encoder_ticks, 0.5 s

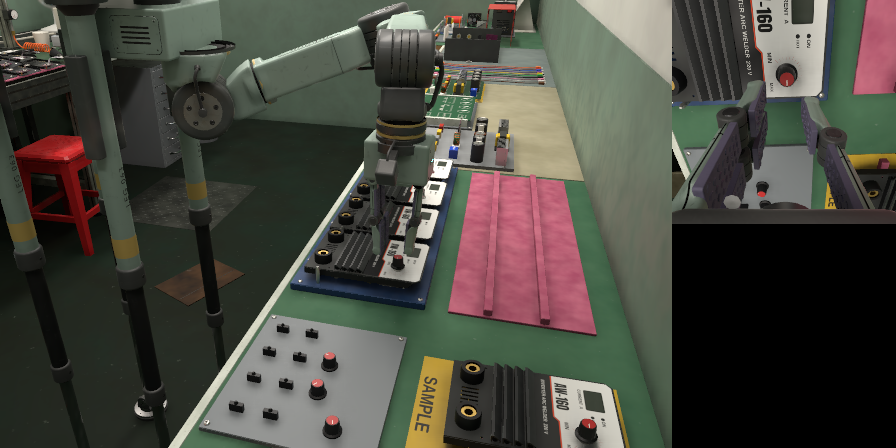R joints -25 109 83 105 70 92 11, 633 -241 895, 0 0 -100, 100 -6 0, 28. Torso joints 579. Base. Camera 735 -927 1264, -24 86 -45, 96 26 0
1769,3285,2991,3242,2845,3093,2177,28,579,0,0,2048

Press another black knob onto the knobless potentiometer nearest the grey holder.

1953,3288,3027,3143,2853,3088,2081,28,579,0,0,2048
